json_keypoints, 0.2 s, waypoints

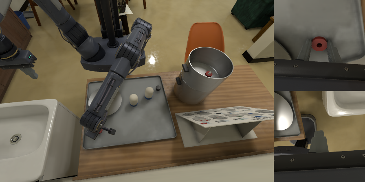R 399 -320 290, 0 0 -100, 0 -100 0, 0. L 597 -98 18, -7 -12 -99, 86 -51 0, 34. Base. Camera 784 89 735, -50 6 -86, 11 99 1
{"right": {"points": [398.7, -320.5, 409.7, 398.5, -310.5, 289.7, 398.6, -330.5, 289.7]}, "left": {"points": [605.4, -83.8, 136.9, 620.0, -112.3, 18.1, 573.4, -84.4, 18.1]}, "base": [0.0, 0.0, 0.000]}

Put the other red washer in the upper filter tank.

{"right": {"points": [398.8, -320.6, 409.6, 398.7, -310.6, 289.6, 398.8, -330.7, 289.6]}, "left": {"points": [604.6, -81.9, 136.9, 615.9, -108.6, 18.2, 576.1, -84.7, 18.1]}, "base": [-0.1, 0.0, 0.000]}
